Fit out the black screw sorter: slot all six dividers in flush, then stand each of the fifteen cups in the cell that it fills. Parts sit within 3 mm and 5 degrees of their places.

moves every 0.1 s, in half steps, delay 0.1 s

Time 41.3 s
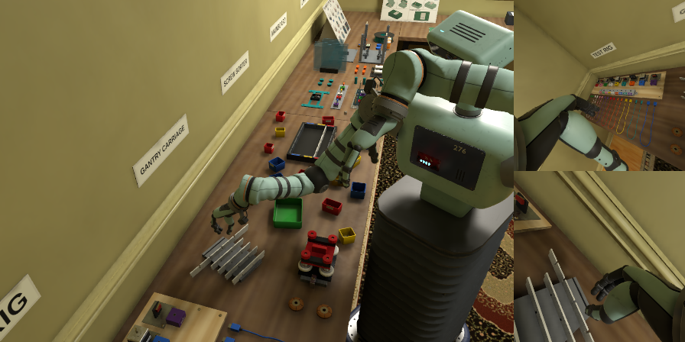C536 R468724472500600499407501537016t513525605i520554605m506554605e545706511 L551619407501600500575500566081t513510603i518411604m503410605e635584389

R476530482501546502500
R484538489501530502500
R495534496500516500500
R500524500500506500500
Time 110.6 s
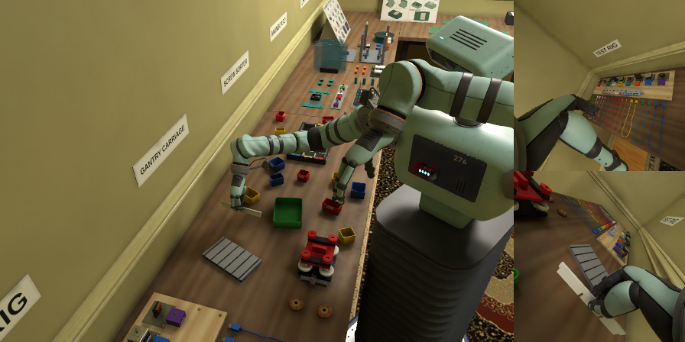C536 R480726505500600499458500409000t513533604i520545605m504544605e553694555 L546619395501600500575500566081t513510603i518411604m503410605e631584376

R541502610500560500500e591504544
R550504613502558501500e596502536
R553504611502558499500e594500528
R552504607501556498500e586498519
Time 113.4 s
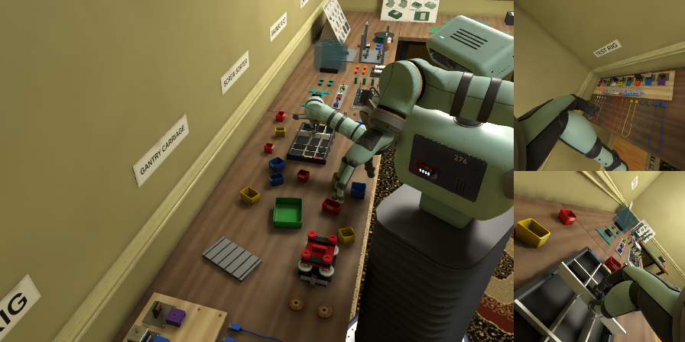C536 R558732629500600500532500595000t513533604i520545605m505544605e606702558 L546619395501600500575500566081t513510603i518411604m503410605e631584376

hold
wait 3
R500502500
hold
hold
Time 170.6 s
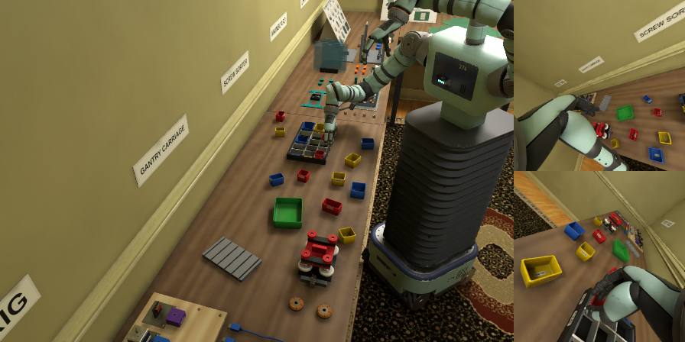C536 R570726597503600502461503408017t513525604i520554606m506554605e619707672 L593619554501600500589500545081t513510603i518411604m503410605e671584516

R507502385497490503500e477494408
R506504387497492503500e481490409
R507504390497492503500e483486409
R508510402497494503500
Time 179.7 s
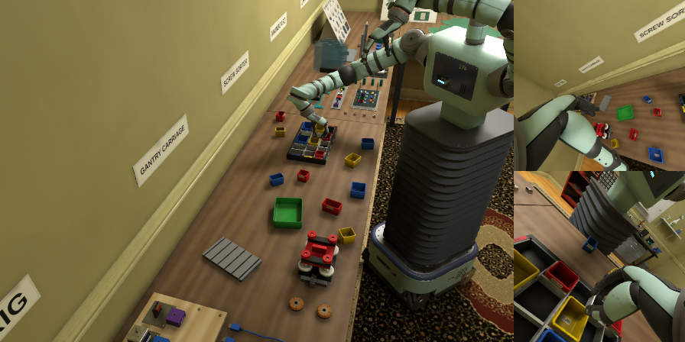C536 R561728617500600504590502457016t513525604i520553605m506553605e595683666 L593619554500600500589500545081t513510603i518411604m503410605e671584516

R471500421499564502500
R469502414499572504500e504518457
R467502413497572503500
R470502416497570503500
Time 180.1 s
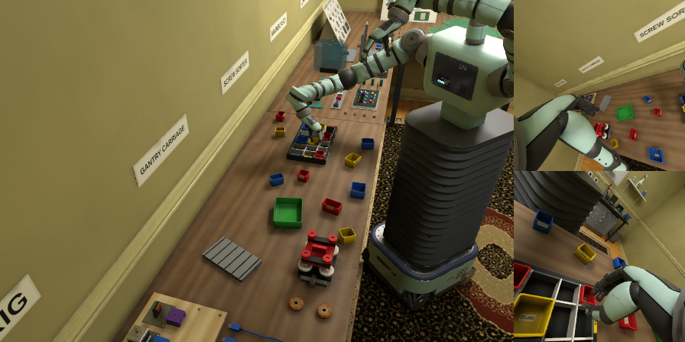C536 R554726601501600503561502421016t513525604i520553605m506553605e595685659 L593619554501600500589500545081t513510603i518411604m503410605e671584516

R471502421499568504500
R471502423497566503500
R471504423497566503500
R470504418499568504500
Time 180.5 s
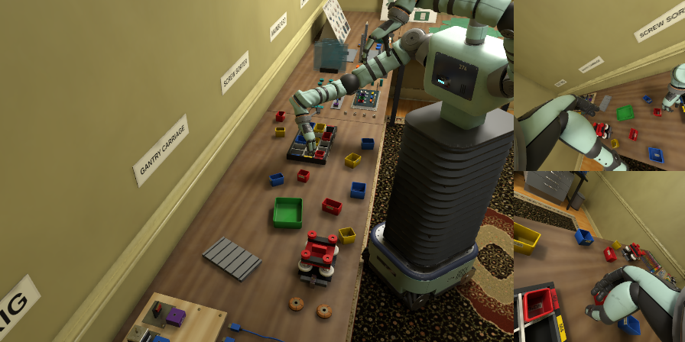C536 R546726583501600502513502401016t513525604i520553605m506553605e596687651 L593619554500600500589500545081t513510603i518411604m503410605e671584516

R470504416499570502500
R474510426497560503500
R482520442497548503500
R489522466499530502500
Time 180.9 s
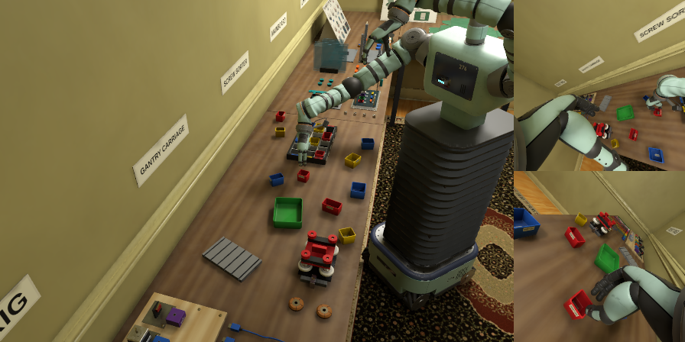C536 R539728566501600501465501406016t513525604i520553605m506553605e597686640 L593619554500600500589500545081t513510603i518411604m503410605e671584516

R498520487499512502500
R501514496499504502500
R502506501
hold
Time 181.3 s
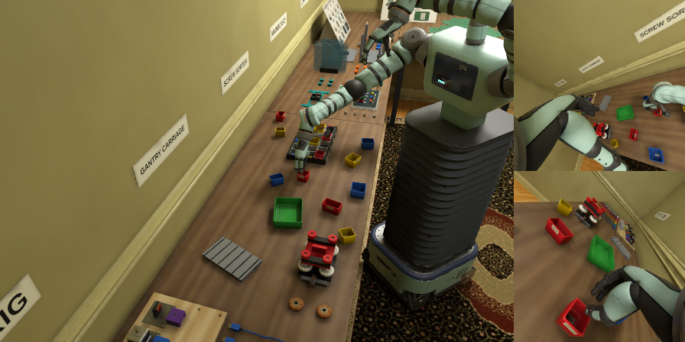C536 R538731561501600500452500412016t513525604i520553605m506553605e598686635 L593619554500600500589500545081t513510603i518411604m503410605e671584516

hold
R504508501
R504516501
R504524501
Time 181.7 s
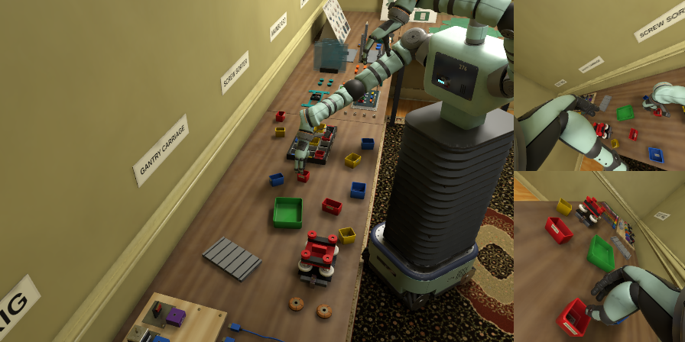C536 R538732561500600500452500412016t513525604i520553605m506553605e598686635 L593619554500600500589500545081t513510603i518411604m503410605e671584516

R504528501t500503500i500498500m500497500
R504526501499502502500t500505500i500496500m500495500
R504520501i500496500
R504510501t500504500i500496500m500495500
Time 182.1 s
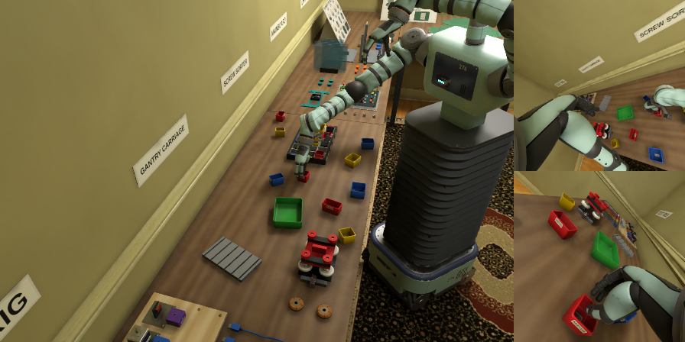C536 R538738561500600500451500413011t513527604i520552605m506551605e599687634 L593619554500600500589500545081t513510603i518411604m503410605e671584516

Rt500504500i500496500m500495500
Rt500504500i500495500m500495500
Rt500504500i500495500m500495500
Rt500499500i500495500m499500500
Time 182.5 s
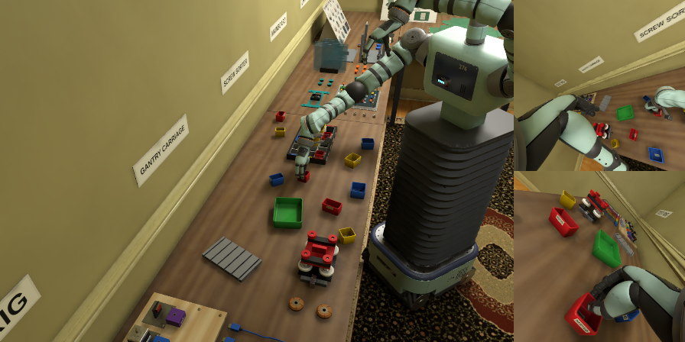C536 R538739561500600500451500413002t513532605i520547605m506545605e599688634 L593619554500600500589500545081t513510603i518411604m503410605e671584516

Rt500504498i500499499m499498498
Rt500509497i499498498m499497498
R503502503t501513495i499498498m500495497
Rt501511496i499497498
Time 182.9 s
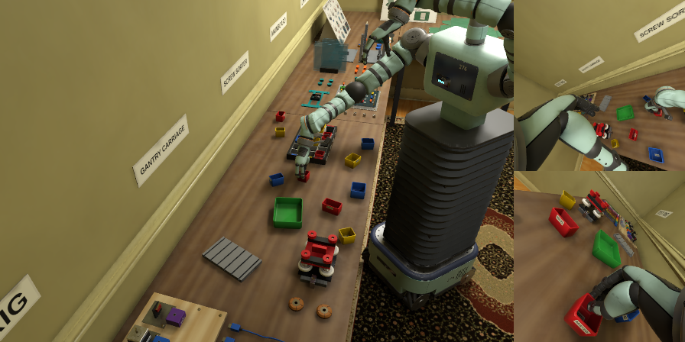C536 R538739561500600500451500413000t513532604i520545605m505544605e599688634 L593619554500600500589500545081t513510603i518411604m503410605e671584516

R502500501
Ri499495499
Ri499495499
hold
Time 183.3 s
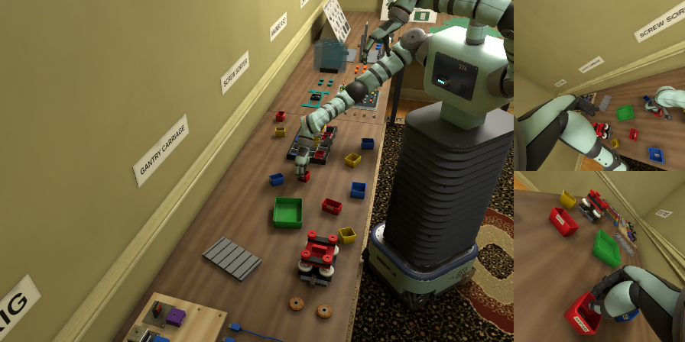C536 R538739561500600500451500413000t513534604i520546605m506544605e599688634 L593619554500600500589500545081t513510603i518411604m503410605e671584516

R504498501
R504492501
R502484501
R502468501
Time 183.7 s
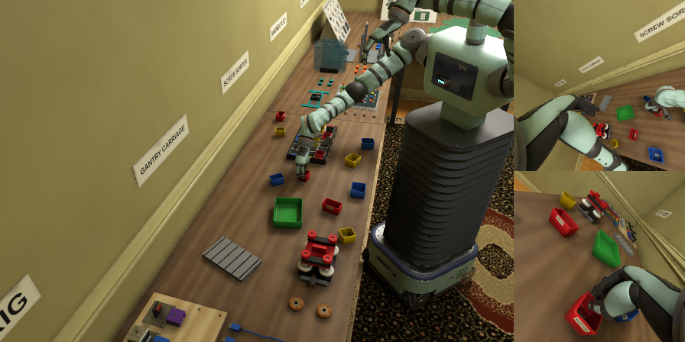C536 R538738561500600500451500413000t513534604i520545605m506544605e599688634 L593619554500600500589500545081t513510603i518411604m503410605e671584516

R502446501
R507438506500494500500
R513444514500482500500
R521462529500466500500
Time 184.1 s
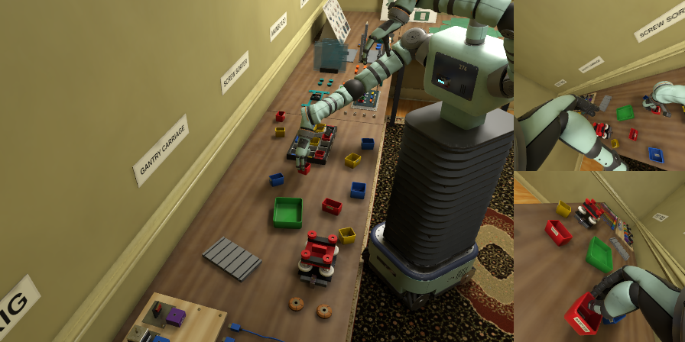C536 R538728562500600500453499412000t513534604i520545605m506544605e598686637 L593619554500600500589500545081t513510603i518411604m503410605e671584516

R531480544501448498500
R536494554501438498500
R537500557500434500500
R539500557500432500500
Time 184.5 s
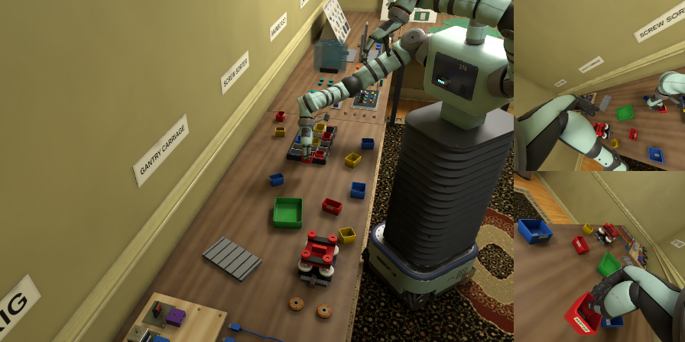C536 R544722571500600500486500401000t513534604i520545605m506544605e596686645 L593619554500600500589500545081t513510603i518411604m503410605e671584516

R541500558501430498500
R541502558501430498500
R539502557501432498500
R540502556502430499500
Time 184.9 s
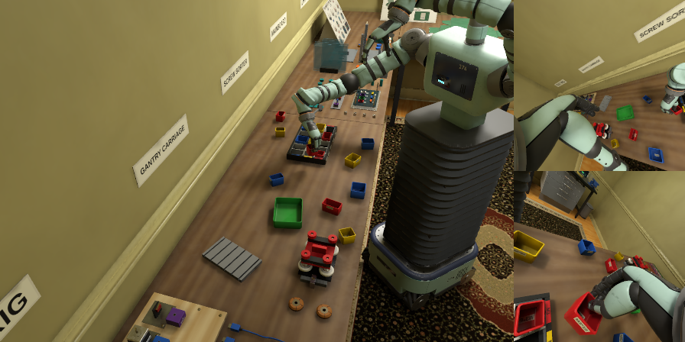C536 R552722583499600499537500407000t513534604i520545605m506544605e596686652 L593619554500600500589500545081t513510603i518411604m503410605e671584516

R539502557502428499500
R541502558501430498500
R539502557501432498500
R535508550502440499500
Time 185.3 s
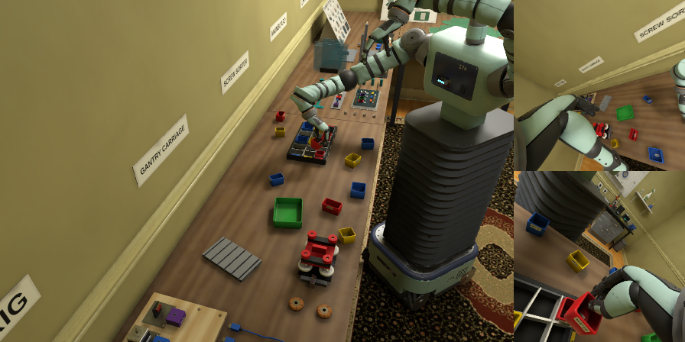C536 R561722596499600499579500439000t513534604i520545605m506544605e594683656 L593619554501600500589500545081t513510603i518411604m503410605e671584516

R529516542502450499500
R523522530501464498500
R513522514501484498500
R505514504502496499500
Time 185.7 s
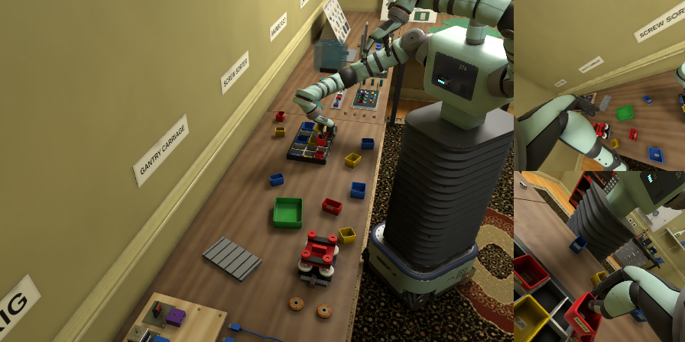C536 R567724605500600499596500473000t513534604i520545605m506544605e594682660 L593619554500600500589500545081t513510603i518411604m503410605e671584516

R504506499
hold
hold
hold
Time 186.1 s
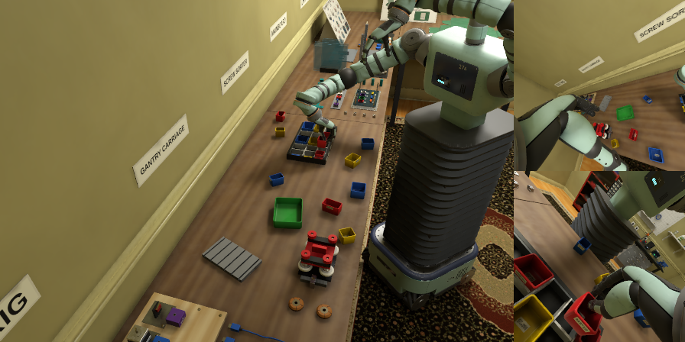C536 R567726606500600501597500474000t513534604i520545605m506544605e594683660 L593619554501600500589500545081t513510603i518411604m503410605e671584516

R502506499501498498500
R501512498501498496500
R501518498
R502522499e506514485
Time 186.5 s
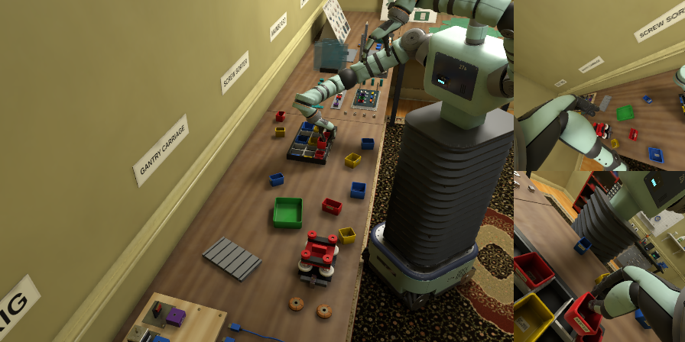C536 R567728605502600501597498475000t513534604i520545605m506544605e594683658 L593619554500600500589500545081t513510603i518411604m503410605e671584516

R504520499
R504516499t501509497i498495498m499496499
R502514501
R502512501
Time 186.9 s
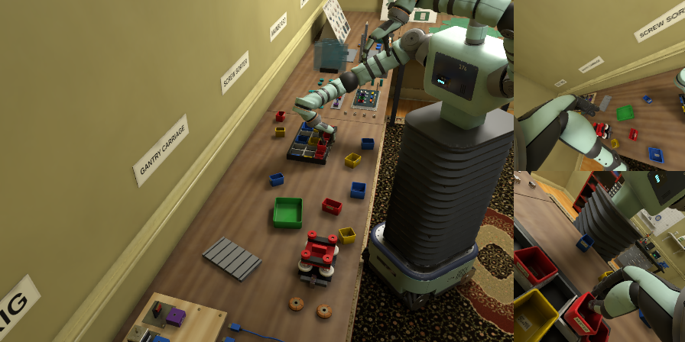C536 R567732605502600501597498475000t513533604i520545605m506544605e596686656 L593619554500600500589500545081t513510603i518411604m503410605e671584516

hold
R502502499
hold
hold
R502504501
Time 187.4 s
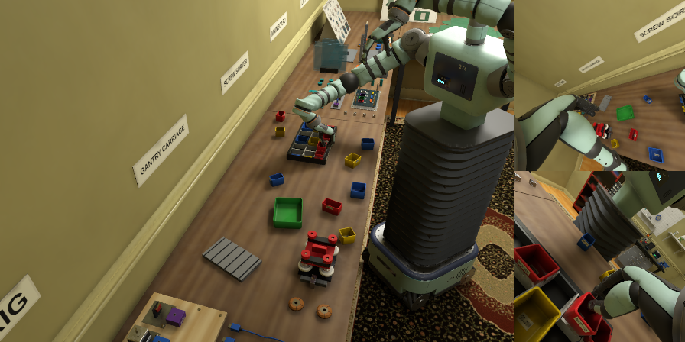C536 R567733605502600501597498475000t513533604i519545605m505544606e596687656 L593619554500600500589500545081t513510603i518411604m503410605e671584516

R502508501498500499500
R504514501496500499500
R504520501496500499500t501507497i500496498m500497498
R502518501t500502499i500499499m500499499
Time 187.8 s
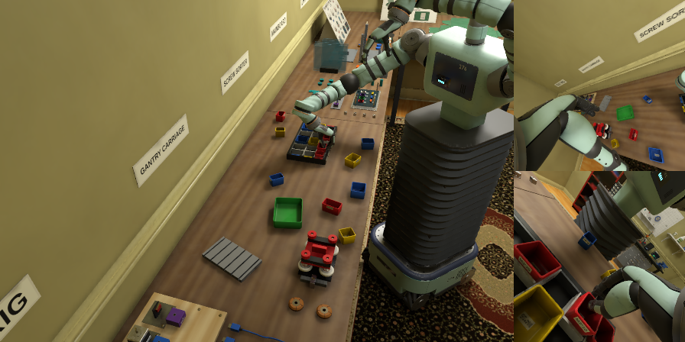C536 R567735605503600499597497475000t513533604i519545605m505544606e597688656 L593619554500600500589500545081t513510603i518411604m503410605e671584516

R502510501498498499500t500499500i500501500m500501500
R502504499t500499500i500502500m500502500
Rt500499500i500502500
Rt500498500i500503501m500503501
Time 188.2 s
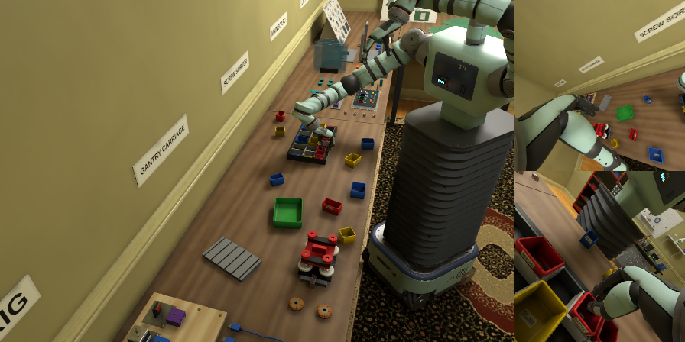C536 R567737605504600498597496476002t513531604i519546605m506545605e598689655 L593619554500600500589500545081t513510603i518411604m503410605e671584516

R502502501t500494500i500507501m500509501
Rt500494500i500509500m500511500
Rt500496500i500509500m500510500
R504490499i501507500m499507500
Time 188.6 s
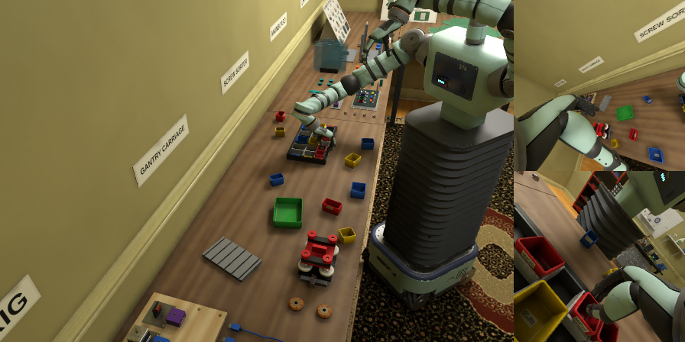C536 R567737606504600498597496476014t513526604i519552605m506553605e598689654 L593619554501600500589500545081t513510603i518411604m503410605e671584516

R502476501500502500500m500501500
R499460504500508500500i501499500m500497500
R493448508500516500500i500497500
R482460518502534501500
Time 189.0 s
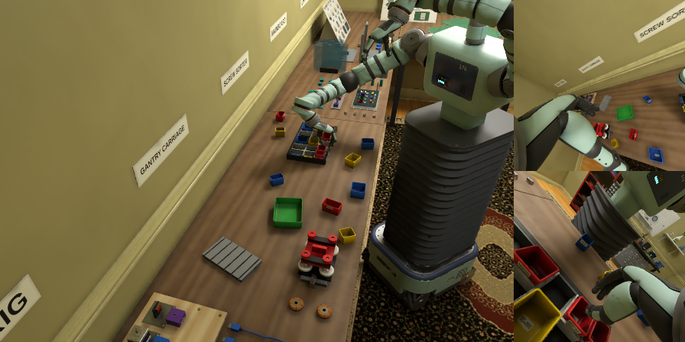C536 R567730606503600498596496472018t513525604i520556605m505555605e596686657 L593619554500600500589500545081t513510603i518411604m503410605e671584516

R471480527502552501500
R465494534502562501500e513510535
R463500535502564499500
R462502537501566498500
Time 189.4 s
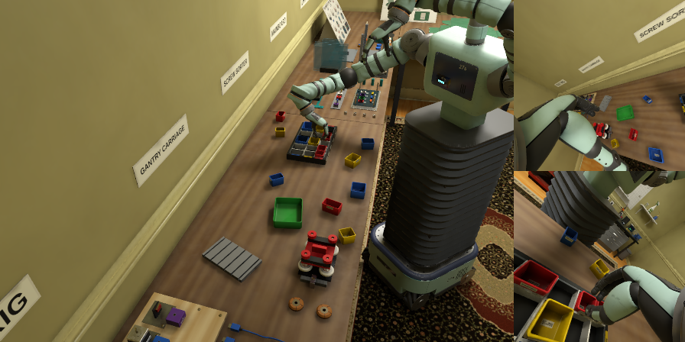C536 R560726612503600499577497436016t513525604i520554605m505554605e597685666 L593619554500600500589500545081t513510603i518411604m503410605e671584516

R460502538502570501500
R460502538504572501500
R460502538502572501500
R460502538501572502500
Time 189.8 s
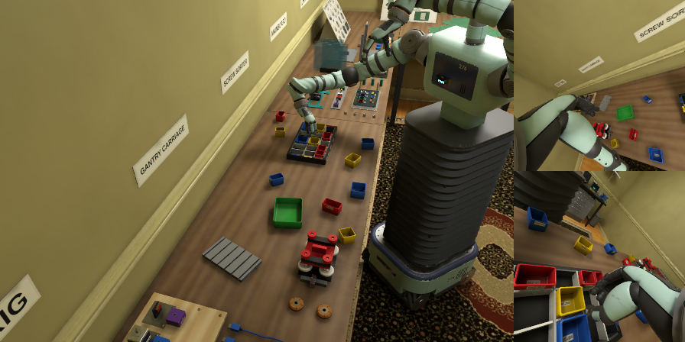C536 R550726621503600499533498406016t513525604i520554605m505554605e601688675 L593619554501600500589500545081t513510603i518411604m503410605e671584516

R460502538501572502500
R460502538502572501500
R458500538502572501500e519510522
R458500536501570502500
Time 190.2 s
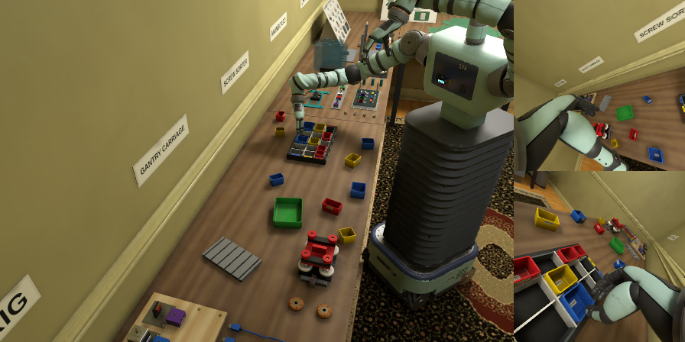C536 R540726630502600499478500402016t513525604i520554605m505554605e607689684 L593619554501600500589500545081t513510603i518411604m503410605e671584516

R460502536501572502500
R460502538502572501500
R460502536502572501500
R463502535502570501500
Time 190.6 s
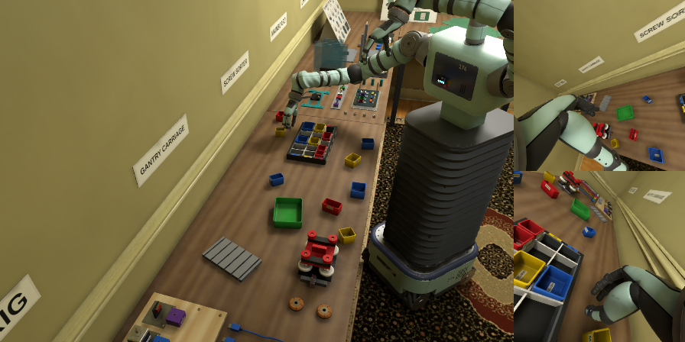C536 R530727638501600499430500429016t513525604i520554605m505554605e610690688 L593619554500600500589500545081t513510603i518411604m503410605e671584516

R463502535501566502500e497506489
R461502534503568503500e492508477
R463504535504570501500
R468510532502562501500
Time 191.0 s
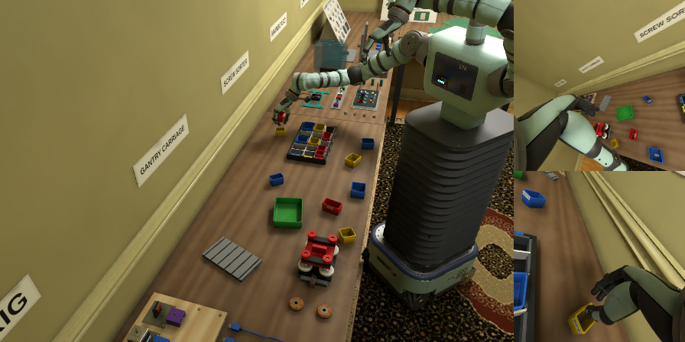C536 R521727647500600499404500474016t513525604i520554605m505554605e610691686 L593619554500600500589500545081t513510603i518411604m503410605e671584516

R474518524502550501500
R483522514502530501500
R494522505502514501500
R502514501
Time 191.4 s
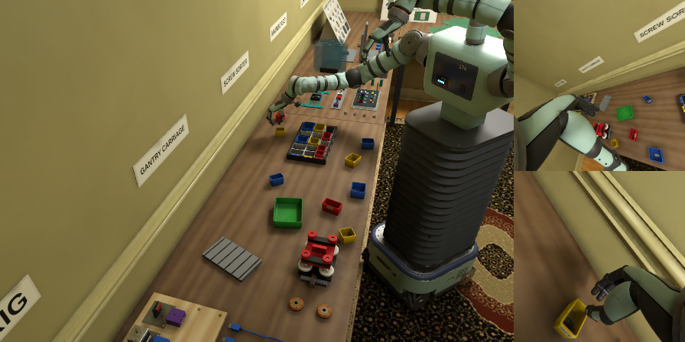C536 R515731652500600499400500505016t513525604i520554605m505554605e607692681 L593619554501600500589500545081t513510603i518411604m503410605e671584516

hold
hold
hold
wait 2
R501500496
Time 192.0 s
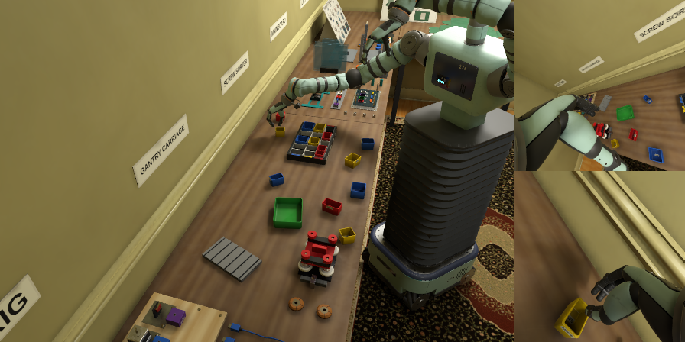C536 R516732652500600500400500506016t513525604i520554605m505554605e608693680 L593619554501600500589500545081t513510603i518411604m503410605e671584516

hold
hold
hold
R502506499
R502512499
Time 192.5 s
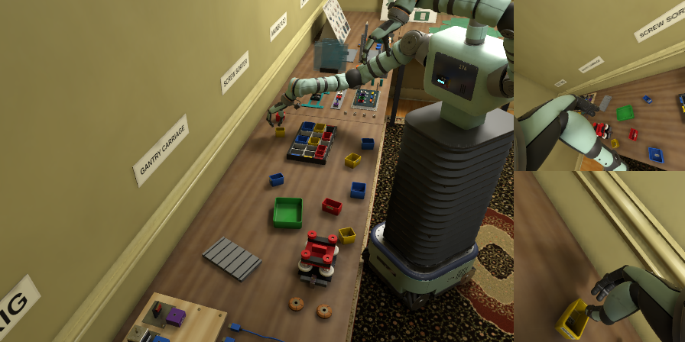C536 R515732651500600500400500506016t513525604i520554605m505554605e607693679 L593619554501600500589500545081t513510603i518411604m503410605e671584516

R502522499500498500500
R502530499t500501500i500499500m500498500
R502526499500498500500t500504500i500496500m500495500
R502518499
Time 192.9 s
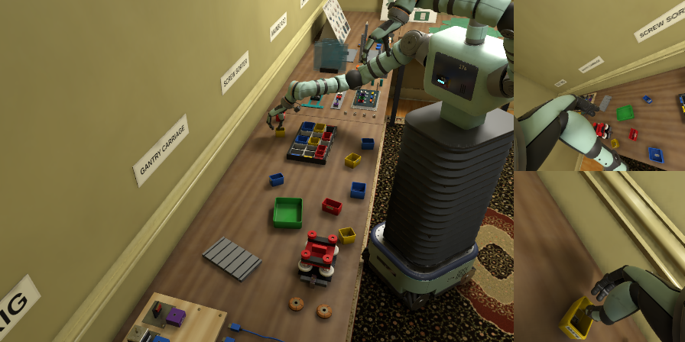C536 R515736651500600500400500505016t513525604i520554605m505553605e608694679 L593619554500600500589500545081t513510603i518411604m503410605e671584516

R502508499t500504500i500496500m500495500
Rt500504500i500496500m500495500
Ri500496500m500495500
Rt500504500i500496500m500495500
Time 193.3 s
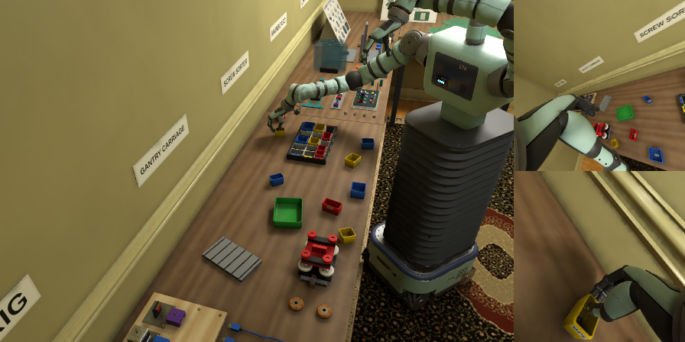C536 R515739651500600500400500504006t513530604i520549605m505547605e608694678 L593619554501600500589500545081t513510603i518411604m503410605e671584516

Rt500504500i500496500m500496500
Rt500499500i500495500m500499500
Rt500502499i500499500m500498499
R502498501t500507498i499498499m500497498
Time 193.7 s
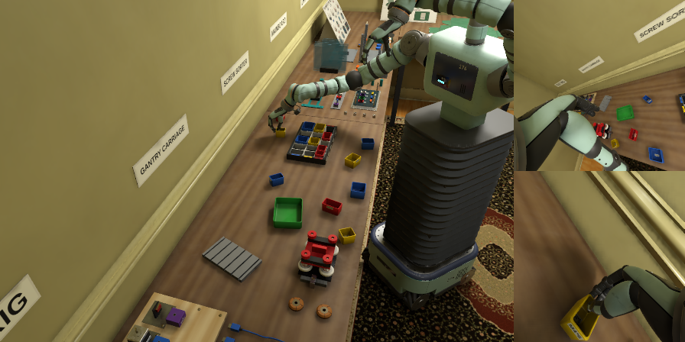C536 R515739651500600500400500504001t513531605i520545606m506544606e608694678 L593619554500600500589500545081t513510603i518411604m503410605e671584516

R502486501t501512496i499498498m499495497
R502472499t501512496i499497498
R505450497i499495498m499494497
R507434492
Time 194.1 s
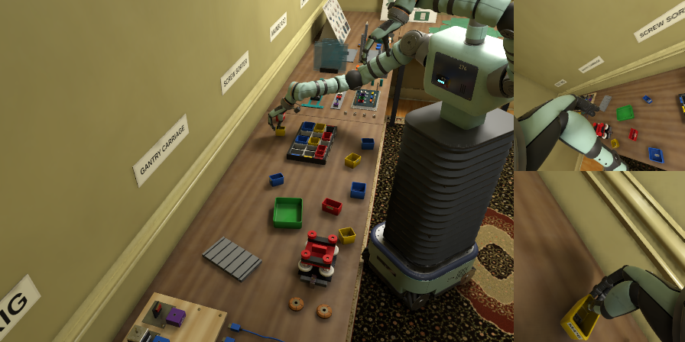C536 R515735651500600500400500504000t513533604i520545605m505543605e608694679 L593619554501600500589500545081t513510603i518411604m503410605e671584516

R516442473500504500500
R531458453500508500500
R547478426501512498500
R560492403501516498500
